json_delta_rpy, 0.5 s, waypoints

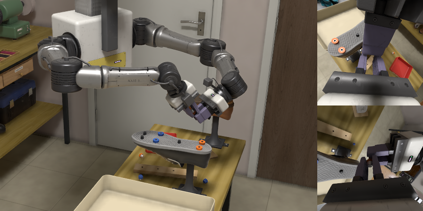R 611 -59 286, 20 53 -82, 23 79 57, 15. L 619 -34 259, -28 -76 -59, -94 35 0, 18. Base. Camera 1586 -1257 1004, -63 66 -42, 72 70 3

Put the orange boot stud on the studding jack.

{"right": {"position": {"x": 26.9, "y": -37.8, "z": 15.9}, "rotation": {"roll": -12.6, "pitch": 3.1, "yaw": 3.2}, "grip": 0.00}, "left": {"position": {"x": 5.5, "y": 30.4, "z": -19.8}, "rotation": {"roll": 11.9, "pitch": -4.1, "yaw": -0.4}}, "base": {"forward": 0.2, "left": 0.1, "turn_left": 0.0}}
